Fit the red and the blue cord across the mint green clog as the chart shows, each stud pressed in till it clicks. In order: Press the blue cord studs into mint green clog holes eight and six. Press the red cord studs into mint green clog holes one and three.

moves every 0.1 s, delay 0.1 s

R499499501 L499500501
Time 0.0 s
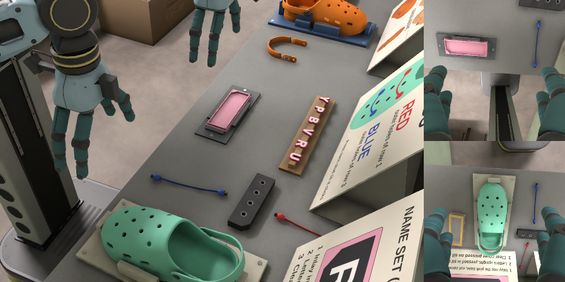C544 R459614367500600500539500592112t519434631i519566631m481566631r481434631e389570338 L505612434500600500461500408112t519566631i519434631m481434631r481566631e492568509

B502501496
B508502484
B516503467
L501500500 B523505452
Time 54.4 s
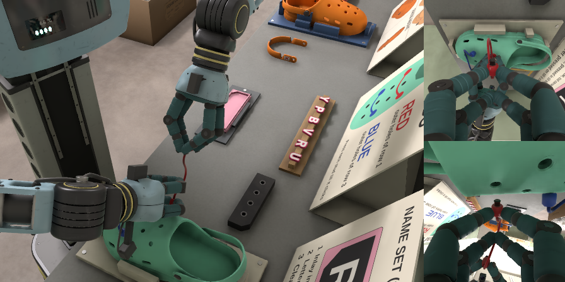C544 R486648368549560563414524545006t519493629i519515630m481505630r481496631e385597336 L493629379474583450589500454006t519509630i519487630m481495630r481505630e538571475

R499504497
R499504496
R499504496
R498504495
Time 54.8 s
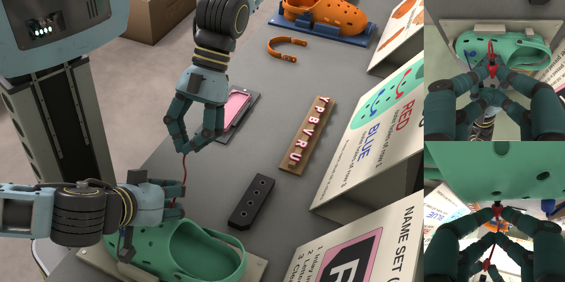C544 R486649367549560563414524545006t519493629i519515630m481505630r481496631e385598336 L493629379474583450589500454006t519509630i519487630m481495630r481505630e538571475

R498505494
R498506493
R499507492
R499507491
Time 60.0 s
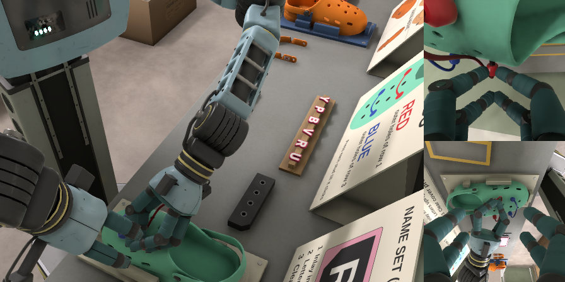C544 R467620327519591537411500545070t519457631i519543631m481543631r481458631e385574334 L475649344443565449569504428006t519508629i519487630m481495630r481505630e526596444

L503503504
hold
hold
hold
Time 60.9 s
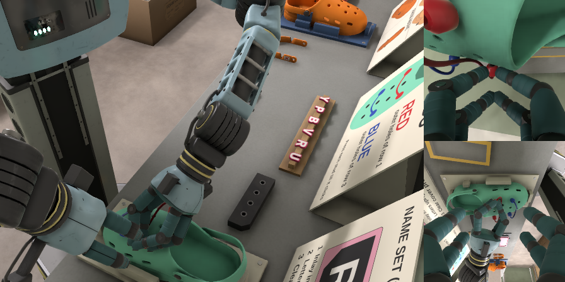C544 R467620327519591537411500545070t519457631i519543631m481543631r481458631e385574334 L475650345443564449569504428006t518508629i519486630m481495630r481505630e526596445

L506507506
L506507507
L506507506
hold
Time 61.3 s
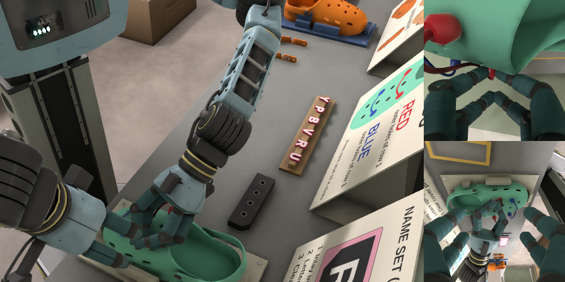C544 R467620327519591537411500545070t519457631i519543631m481543631r481458631e385574334 L476650345443564449569504428005t518508629i519486630m481495630r481505630e527597446

Lt501484492i500529484m500525483r500475483
L503505504501500499500t501488495i499523489m500520488r500480488
Lt501492497i499518493m500515492r500486492
Lt501495499i499511496m500509496r500492496
Lt501497499i499507498m500505498r500495498
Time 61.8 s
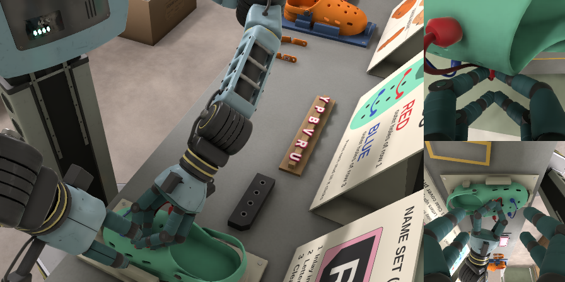C544 R467620327519591537411500545070t519457631i519543631m481543631r481458631e385574334 L476651346443565449569504428005t518508630i519487630m481495630r481506630e527597446

L503504503t501498499i499506498m500504498r500496498
L501502502t500499499i500502499m500502499r500498499
L499499501t500501500i500499500m500499500r500501500
Lt500503500i500497500m500497500r500503500
L500497501t501505500i500495500m500496500r500504500
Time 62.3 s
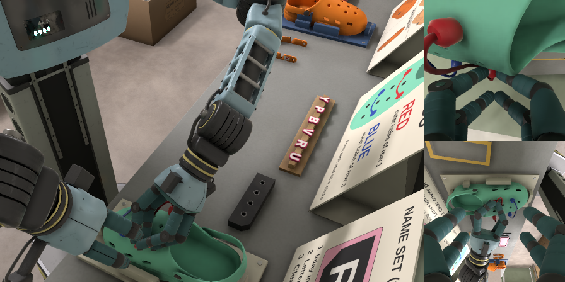C544 R467620327519591537411500545070t519457631i519543631m481543631r481458631e385574334 L476651346443565449569504428008t517509630i519485630m481493631r481508631e527596446

L502490502t501519500i500482500m500481500r500518500
L505479505t502535499i500472500m500470500r500529500
L510465512501499499500t502540497i500475500m500469500r500530500
L513453521502497498500t501520500i500486500
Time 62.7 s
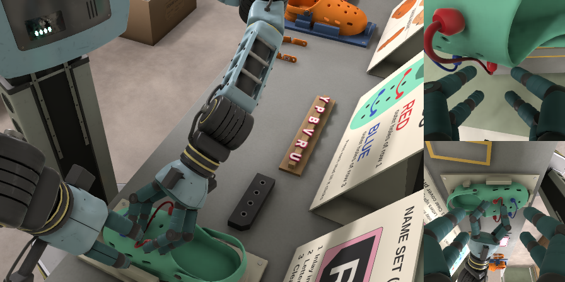C544 R467620327519591537411500545070t519457631i519543631m481543631r481458631e385574334 L477647346444565449569504428053t518535630i519466631m481473631r481527631e528595446

L517449532505494495500t500503501r500511500
L519449541508491493500t499494502
L521453549512487490500
L522458553514485488500
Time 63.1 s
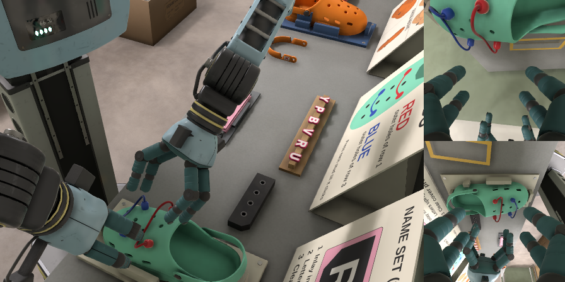C544 R467620327519591537411500545070t519457631i519543631m481543631r481458631e385574334 L483632355451571449575504433071t519545631i519457631m481458631r481542631e533583454

L521463554515484487500t500499500
L520468552515484487500
L517475544513486489500
L513482534510489491500
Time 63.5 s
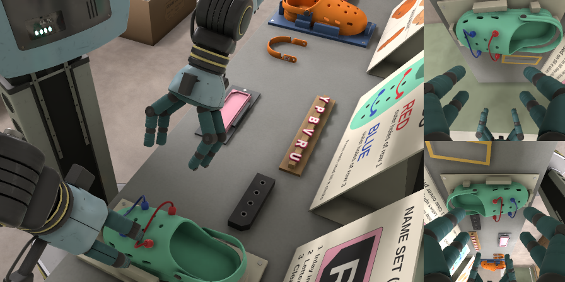C544 R467620327519591537411500545070t519457631i519543631m481543631r481458631e385574334 L490621371469583453585502448070t518543631i519457631m481457631r481543631e536567466

L508489521507493494500
hold
L501498505
hold
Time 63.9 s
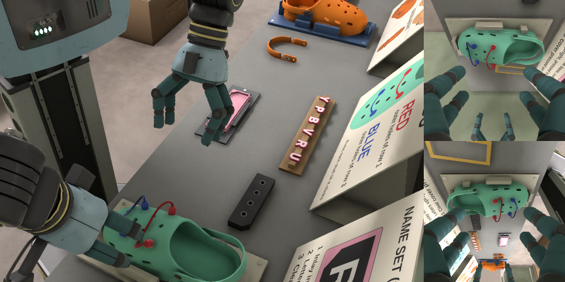C544 R467620327519591537411500545070t519457631i519543631m481543631r481458631e385574334 L493618378478588457589500455070t518543631i519457631m481457631r481543631e535562472

hold
hold
hold
hold
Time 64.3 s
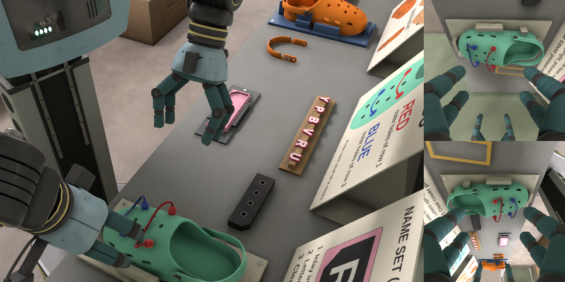C544 R467620327519591537411500545070t519457631i519543631m481543631r481458631e385574334 L493618378479588458589500455070t518543631i519457631m481457631r481543631e535562472

hold
hold
hold
hold
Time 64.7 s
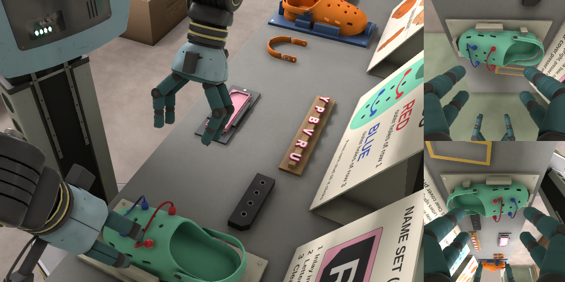C544 R467620327519591537411500545070t519457631i519543631m481543631r481458631e385574334 L493618378479588458589500455070t518543631i519457631m481457631r481543631e535562472

done
